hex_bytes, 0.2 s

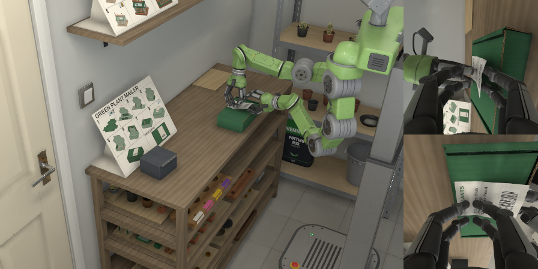R 191 1222 2159, -9 98 -18, 88 -1 -47, 4, tips 18 -9 146, 18 11 147, -18 11 147, -18 -11 147. L 263 1200 2138, -73 33 59, 30 94 -15, 37, tips 18 29 146, 18 -25 147, -18 -23 147, -18 26 147. Base. Camera 1306, 1 55 84, 100 -2 0

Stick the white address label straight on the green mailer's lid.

800800800800800800E808007F38028008008008008008008008008008047EE7F58757FE8159D280081B7FD8008187FD80080080080081A7FB800800800
